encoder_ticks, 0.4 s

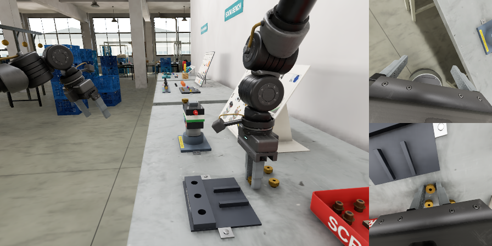R joints 71 43 -122 84 -44 -10 2, 460 -386 15, 0 0 -100, 77 64 0, 29. L joints -6 2 -16 121 0 -90 16, 426 157 111, 40 -11 -91, -3 -99 11, 110. Torso joints 912. Base. Camera -7 -512 298, 79 54 -29, 56 -83 -2
2861,2537,660,3008,1543,1938,2066,29,1981,2072,1861,3426,2053,1023,2231,110,912,0,0,2048

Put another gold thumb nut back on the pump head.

2861,2538,660,3008,1543,1938,2066,0,1981,2072,1861,3427,2053,1023,2231,110,912,0,0,2048
